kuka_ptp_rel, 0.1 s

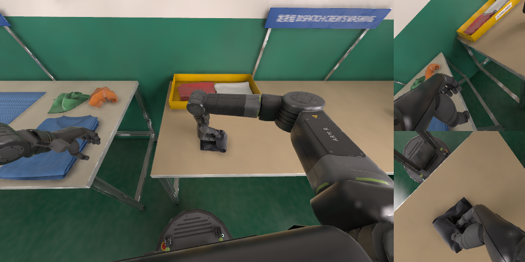R joints 84 23 -95 89 76 -95 -23, 452 -156 51, -1 -79 -62, 0 62 -79, 4, tips 17 33 125, 21 55 126, 2 51 127, -12 47 122, -28 49 109. L joints 37 88 -38 127 67 -55 32, 403 343 132, 0 0 -100, -98 21 0, 50, tips 15 -14 124, 21 -79 125, 4 -79 125, -13 -80 122, -27 -82 110. Torso joints 275. Base. Head -8 48. Camera 97 -9 559, 62 -9 -78, -14 -99 1

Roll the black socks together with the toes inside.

R: PTP_REL {A1 -0.12, A2 -0.61, A3 -0.19, A4 -0.60, A5 -0.10, A6 -0.29, A7 0.27}
R: GRIP(0.6)
L: GRIP(50.1)
